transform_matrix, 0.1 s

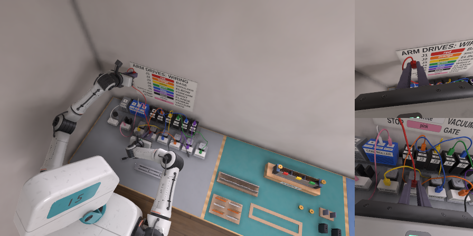R 593 42 70, 79 -1 -62, -1 -100 0, 17. L 750 177 431, 80 -2 -60, -2 -100 0, 17. Base. Camera 92 -298 1274, 49 15 -86, 34 -94 3
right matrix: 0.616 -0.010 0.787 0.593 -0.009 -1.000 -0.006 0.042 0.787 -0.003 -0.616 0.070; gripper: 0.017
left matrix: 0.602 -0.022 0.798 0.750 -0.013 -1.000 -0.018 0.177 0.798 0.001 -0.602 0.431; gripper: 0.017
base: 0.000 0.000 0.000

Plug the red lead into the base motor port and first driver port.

right matrix: 0.616 -0.010 0.787 0.593 -0.009 -1.000 -0.006 0.042 0.787 -0.003 -0.616 0.065; gripper: 0.000
left matrix: 0.603 -0.022 0.798 0.750 -0.012 -1.000 -0.019 0.177 0.798 0.001 -0.603 0.431; gripper: 0.000
